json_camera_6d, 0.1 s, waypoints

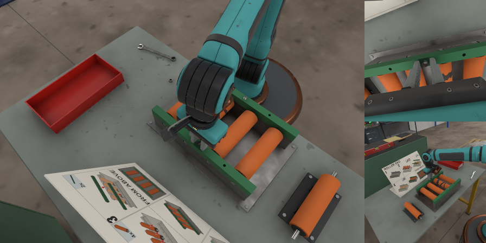R 45 53 601, 2 51 86, -73 -58 36, 22. Camera 650, -2 -50 -86
{"arm": {"position": [0.045, 0.053, 0.601], "rotation": [-0.682, 0.636, -0.362, -0.731, -0.580, 0.358], "gripper": 0.022}}

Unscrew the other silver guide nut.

{"arm": {"position": [0.045, 0.052, 0.601], "rotation": [-0.989, 0.133, -0.060, -0.145, -0.852, 0.502], "gripper": 0.020}}
